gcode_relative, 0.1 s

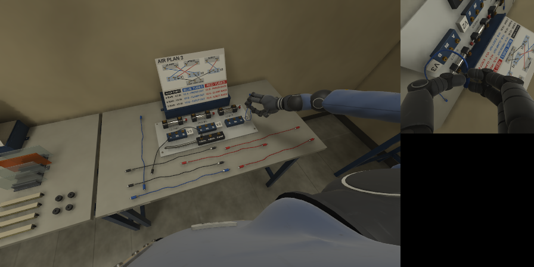R 713 -496 156, 69 41 -59, 40 47 79, 3, tips 0 -14 159, 15 9 160, -15 12 161. Base. Head -16 53. Camera 125 -31 827, 57 -16 -80, -28 -96 -1

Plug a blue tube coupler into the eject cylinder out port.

G91 G1 X6.9 Y5.8 Z0.2 A7.0 B1.8 C-4.2 S0.0
